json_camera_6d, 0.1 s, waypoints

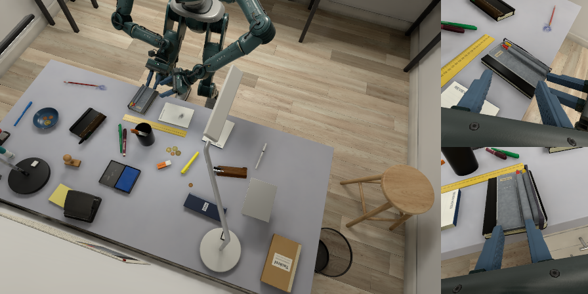R -344 -306 1320, -37 93 4, -92 -37 10, 30. L -267 -266 1222, -88 28 38, -10 -90 42, 59. Base. Camera 1111, 5 -42 -91
{"right": {"position": [-0.344, -0.306, 1.320], "rotation": [-0.105, -0.002, -0.995, -0.922, -0.373, 0.098], "gripper": 0.030}, "left": {"position": [-0.267, -0.266, 1.222], "rotation": [-0.459, -0.328, -0.826, -0.103, -0.904, 0.416], "gripper": 0.059}, "base": [0.000, 0.000, 0.000]}

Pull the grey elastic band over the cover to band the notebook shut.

{"right": {"position": [-0.346, -0.300, 1.317], "rotation": [-0.104, -0.001, -0.995, -0.923, -0.372, 0.097], "gripper": 0.030}, "left": {"position": [-0.268, -0.266, 1.222], "rotation": [-0.454, -0.330, -0.827, -0.102, -0.903, 0.416], "gripper": 0.059}, "base": [0.000, 0.000, 0.000]}
